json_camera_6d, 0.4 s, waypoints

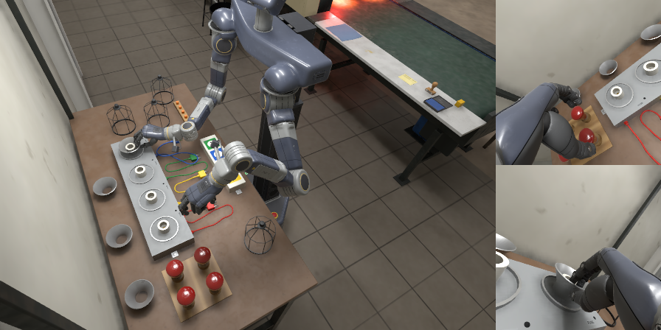R -482 -91 1352, -73 47 50, -69 -47 -56, 3, tips 15 35 124, 24 53 126, 6 54 125, -10 42 56, -22 42 51. L -155 129 973, -9 63 77, 90 -28 33, 72, tips 15 -3 124, 24 -88 125, 6 -92 125, -10 -40 66, -22 -39 60. Base. Camera 1117, 6 -62 -78
{"right": {"position": [-0.482, -0.091, 1.352], "rotation": [0.025, 0.752, -0.659, -0.687, -0.466, -0.558], "gripper": 0.003, "thumb": [0.015, 0.035, 0.124], "index": [0.024, 0.053, 0.126], "middle": [0.006, 0.054, 0.125], "ring": [-0.010, 0.042, 0.056], "little": [-0.022, 0.042, 0.051]}, "left": {"position": [-0.155, 0.129, 0.973], "rotation": [-0.425, -0.724, 0.543, 0.901, -0.280, 0.333], "gripper": 0.072, "thumb": [0.015, -0.003, 0.124], "index": [0.024, -0.088, 0.125], "middle": [0.006, -0.092, 0.125], "ring": [-0.010, -0.040, 0.066], "little": [-0.022, -0.039, 0.060]}, "base": [0.000, 0.000, 0.000]}

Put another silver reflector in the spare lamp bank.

{"right": {"position": [-0.446, -0.136, 1.299], "rotation": [0.073, 0.752, -0.655, -0.711, -0.421, -0.563], "gripper": 0.022, "thumb": [0.015, 0.028, 0.124], "index": [0.024, 0.065, 0.126], "middle": [0.006, 0.064, 0.125], "ring": [-0.010, 0.041, 0.063], "little": [-0.021, 0.039, 0.056]}, "left": {"position": [-0.229, 0.118, 1.022], "rotation": [-0.296, -0.758, 0.581, 0.942, -0.128, 0.311], "gripper": 0.038, "thumb": [0.015, -0.021, 0.124], "index": [0.024, -0.075, 0.125], "middle": [0.006, -0.071, 0.125], "ring": [-0.010, -0.040, 0.067], "little": [-0.021, -0.039, 0.060]}, "base": [0.000, 0.000, 0.000]}
